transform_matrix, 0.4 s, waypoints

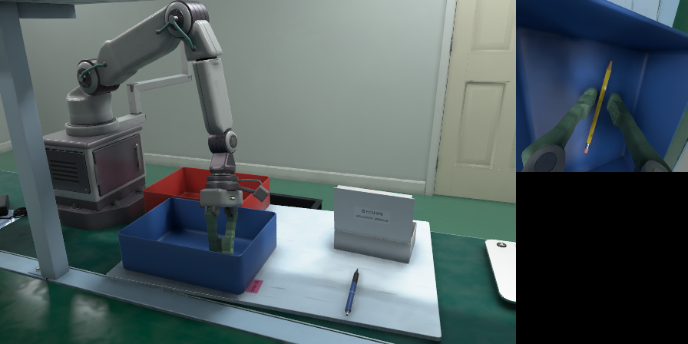R 415 -141 34, 12 -38 -92, -16 -92 36, 19. Camera 768 -794 456, -36 87 -33, 93 37 -3
matrix: 0.980 -0.159 0.123 0.415 -0.101 -0.918 -0.383 -0.141 0.174 0.363 -0.916 0.034; gripper: 0.019

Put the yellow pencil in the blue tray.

matrix: 0.975 -0.176 0.133 0.420 -0.108 -0.908 -0.406 -0.139 0.192 0.381 -0.904 0.063
